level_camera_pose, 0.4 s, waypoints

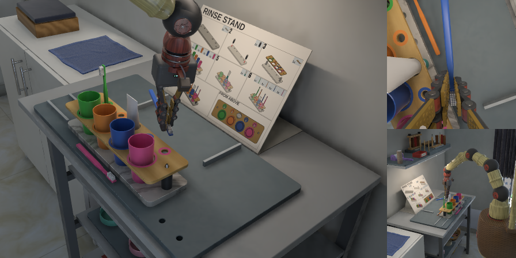R -41 574 880, -11 99 12, 94 7 33, 8. Base. Camera 1519, 3 56 83, 100 -5 0
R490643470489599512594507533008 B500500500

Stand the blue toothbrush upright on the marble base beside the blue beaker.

R489634467475590537591534478006
